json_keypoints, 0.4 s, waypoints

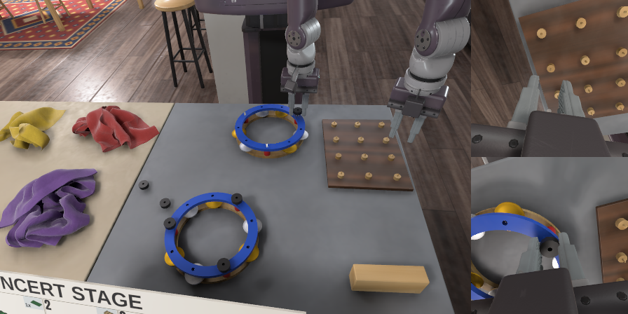R 267 82 56, 0 0 -100, 8 100 0, 24. L 418 315 106, 0 0 -100, -41 -91 0, 28. Base. Camera 976 57 592, -68 -17 -71, -14 98 -10
{"right": {"points": [267.1, 82.6, 176.2, 265.3, 59.9, 56.4, 269.0, 104.2, 56.1]}, "left": {"points": [417.5, 314.9, 226.0, 407.9, 293.0, 106.0, 427.7, 336.7, 106.0]}, "base": [0.0, 0.0, 0.000]}

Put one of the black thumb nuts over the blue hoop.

{"right": {"points": [267.8, 82.1, 172.4, 268.8, 65.3, 52.4, 266.6, 98.3, 52.4]}, "left": {"points": [417.1, 314.9, 225.9, 407.3, 292.9, 105.9, 427.2, 336.6, 105.8]}}
